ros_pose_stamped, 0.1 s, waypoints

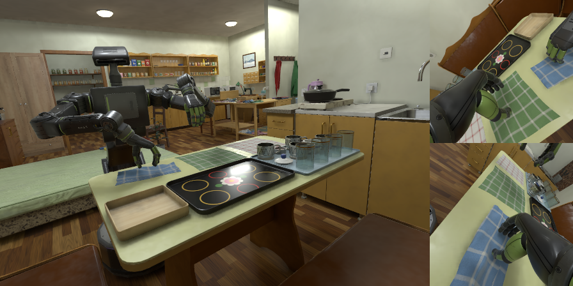R 516 4 41, 0 0 -100, 7 100 0, 43, tips 15 18 125, 21 75 125, 4 76 125, -12 76 122, -28 78 109. L 472 250 177, -1 0 -100, -100 8 1, 52, tips 15 -14 124, 21 -81 125, 4 -81 125, -13 -81 122, -28 -83 109. Base. Camera 1454 -180 328, -85 47 -23, 50 86 -7
right_pose: {position: {x: 0.5163, y: 0.0045, z: 0.0411}, orientation: {x: 0.037, y: 0.999, z: -0.002, w: 0.002}}
right_gripper: {position: 0.0427}
right_thumb: {thumb_x: 0.0149, thumb_y: 0.0178, thumb_z: 0.1246}
right_index: {index_x: 0.0208, index_y: 0.0753, index_z: 0.1254}
right_middle: {middle_x: 0.0041, middle_y: 0.0758, middle_z: 0.1253}
right_ring: {ring_x: -0.0121, ring_y: 0.0763, ring_z: 0.1219}
right_little: {little_x: -0.0278, little_y: 0.0784, little_z: 0.1091}
left_pose: {position: {x: 0.4716, y: 0.2496, z: 0.1769}, orientation: {x: 0.677, y: -0.736, z: -0.003, w: 0.007}}
left_gripper: {position: 0.0517}
left_thumb: {thumb_x: 0.0150, thumb_y: -0.0138, thumb_z: 0.1245}
left_index: {index_x: 0.0209, index_y: -0.0805, index_z: 0.1253}
left_middle: {middle_x: 0.0042, middle_y: -0.0806, middle_z: 0.1254}
left_ring: {ring_x: -0.0125, ring_y: -0.0808, ring_z: 0.1217}
left_little: {little_x: -0.0275, little_y: -0.0826, little_z: 0.1091}
base: {forward: 0.0000, left: 0.0000, turn_left: 0.000}

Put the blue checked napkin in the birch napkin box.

right_pose: {position: {x: 0.5163, y: 0.0044, z: 0.0267}, orientation: {x: 0.037, y: 0.999, z: -0.002, w: 0.003}}
right_gripper: {position: 0.0437}
right_thumb: {thumb_x: 0.0150, thumb_y: 0.0170, thumb_z: 0.1246}
right_index: {index_x: 0.0208, index_y: 0.0751, index_z: 0.1254}
right_middle: {middle_x: 0.0041, middle_y: 0.0767, middle_z: 0.1254}
right_ring: {ring_x: -0.0121, ring_y: 0.0777, ring_z: 0.1218}
right_little: {little_x: -0.0277, little_y: 0.0790, little_z: 0.1091}
left_pose: {position: {x: 0.4716, y: 0.2494, z: 0.1769}, orientation: {x: 0.676, y: -0.737, z: -0.004, w: 0.006}}
left_gripper: {position: 0.0519}
left_thumb: {thumb_x: 0.0151, thumb_y: -0.0135, thumb_z: 0.1245}
left_index: {index_x: 0.0207, index_y: -0.0799, index_z: 0.1253}
left_middle: {middle_x: 0.0042, middle_y: -0.0814, middle_z: 0.1254}
left_ring: {ring_x: -0.0126, ring_y: -0.0815, ring_z: 0.1217}
left_little: {little_x: -0.0275, little_y: -0.0835, little_z: 0.1088}
base: {forward: -0.0002, left: -0.0008, turn_left: 0.000}
